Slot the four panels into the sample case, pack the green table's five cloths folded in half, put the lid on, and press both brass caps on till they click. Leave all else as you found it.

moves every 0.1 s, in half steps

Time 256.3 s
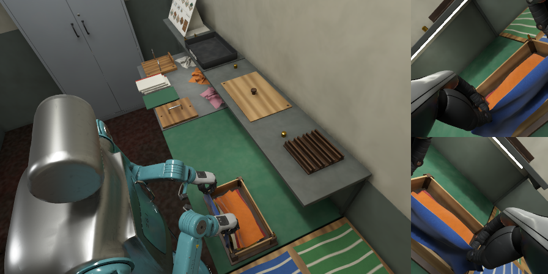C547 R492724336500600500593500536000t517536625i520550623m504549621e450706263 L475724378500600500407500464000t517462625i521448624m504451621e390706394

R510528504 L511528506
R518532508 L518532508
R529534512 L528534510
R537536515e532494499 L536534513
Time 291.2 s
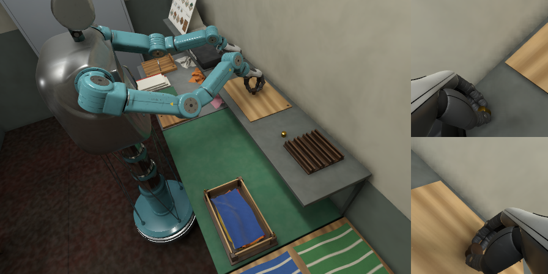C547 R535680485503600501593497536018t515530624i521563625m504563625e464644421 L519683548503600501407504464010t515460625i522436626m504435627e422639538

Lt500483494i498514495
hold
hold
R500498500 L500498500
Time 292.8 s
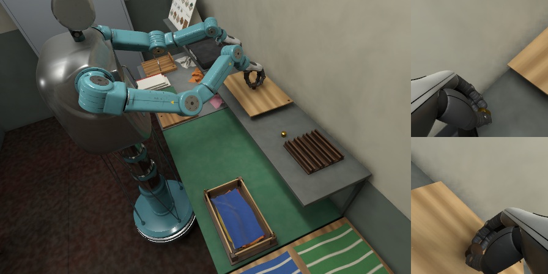C547 R535672485503600501593497536018t515530624i521563625m504563625e465641421 L519673548503600501407504464009t515463626i520438625m503438626e422636540

R500498500
R499500498 L499500498
R490498491 L491500493
R480498482500502500500 L479500487500502500500
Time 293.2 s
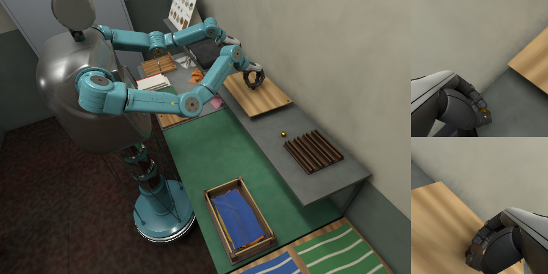C547 R534672484503600501593497536018t515530624i521563625m504563625e465642420 L518673547503600501407503464009t515463626i520438625m503438626e422637540

R469498474500504500500 L468500481
R460500467500504500500 L460502476
R455500460500506500500 L452502473
R452500457501506502500 L449502471501502502500
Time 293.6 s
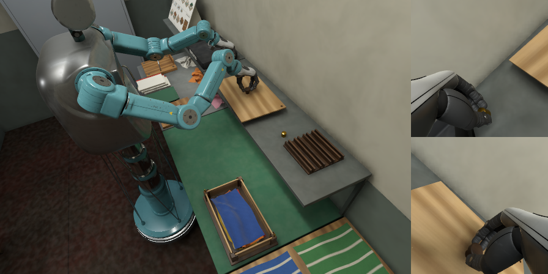C547 R525672476503600501595497532018t515530624i521563625m504563625e463649412 L509674542504600501406504465009t515463626i520438625m503438626e416645543

R451498455499506503500e486528452 L448502470e468532516
R451498455498506501500e486524452 L448502470e468528516
R449500456 L449502467498502501500
R449500456499504503500 L448502470
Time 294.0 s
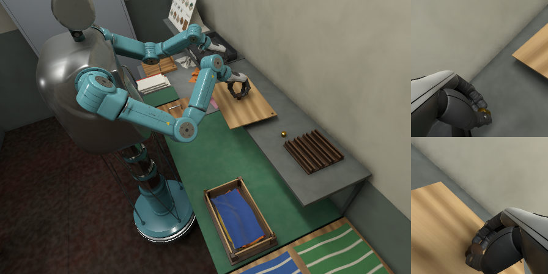C547 R515672467503600501596497529018t515530624i521563625m504563625e459655402 L498674535504600501406504466009t515463626i520438625m503438626e408652546

R451500455499506503500 L448502470
R452500457500506500500 L448502470501502502500
R450500458500506500500 L450502469
R449500456499506503500 L448502470
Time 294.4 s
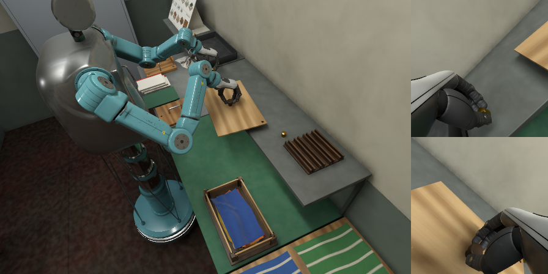C547 R504672458503600501597497524018t515530624i521563625m504563625e454660394 L487674529504600502406504467009t515463626i520438625m503438626e402658547

R451498455499506503500 L448502470498502501500
R451498455498506501500 L448502470
R451500455498506501500 L450502469501502502500
R452500457500506500500 L451502471
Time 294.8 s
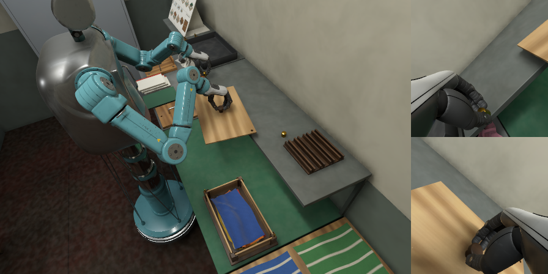C547 R493672448503600501598497520018t515530624i521563625m504563625e449663386 L475675522503600501405504469009t515463626i520439625m503438626e396662547

R456500462 L454500474500502500500
R462500466499504503500 L460500476
R472498475499504503500 L471502482
R482498482 L480502489
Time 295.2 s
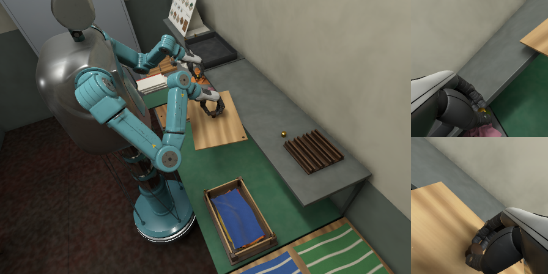C547 R486672442503600501598497518018t515530624i521563625m504563625e444665379 L468675518504600501405504469009t515463626i520439625m503438626e392665546

R490500491 L489500494
hold
L500500500
hold
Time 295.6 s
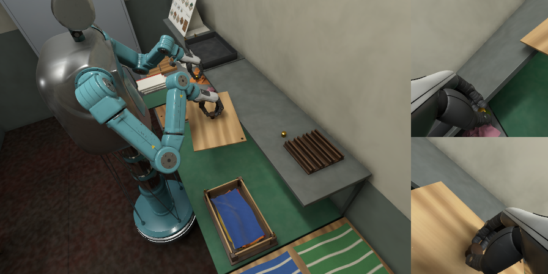C547 R485672441502600500598498517018t515530624i521563625m504563625e443665378 L467675517504600501405504469009t515463626i520439625m503438626e391666546

B500499500
B499495501
B497486504
B495476507
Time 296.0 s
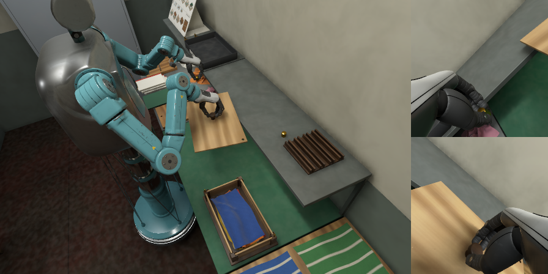C547 R486672439502600500598498518018t515530624i521563625m504563625e444665376 L467675515504600501405504469009t515463626i520439625m503438626e391666543

B493467509
B491459511
B490452513
R499498498 B489446514
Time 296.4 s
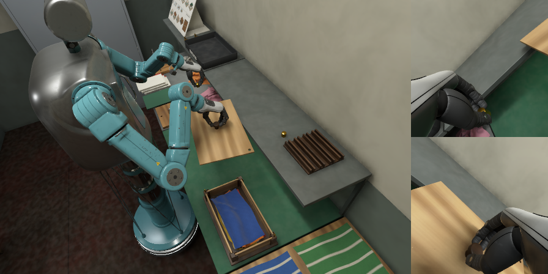C547 R490672423502600500598498522018t515530624i521563625m504563625e450665360 L468675498504600501406504465009t515463626i520439625m503438626e391666526

B488441515
B488438517
B488436518
B487436517
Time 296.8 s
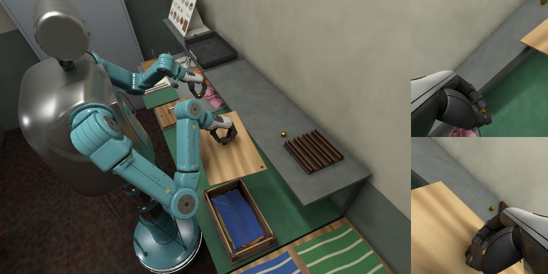C547 R497672400502600501596498527018t515530624i521563625m504563625e460665337 L471675474503600501408504460009t515463626i520439625m503438626e393666499

B487437517
B488439516
B489442515
Rt502527490 B489448514
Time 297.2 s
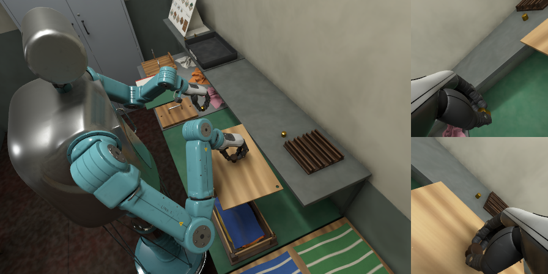C547 R504672379502600501595498532018t515530624i521563625m504563625e471665313 L475675452503600502410504456009t515463626i520439625m503438626e396666472

B490455513
B492462511
B494470508
B496479505
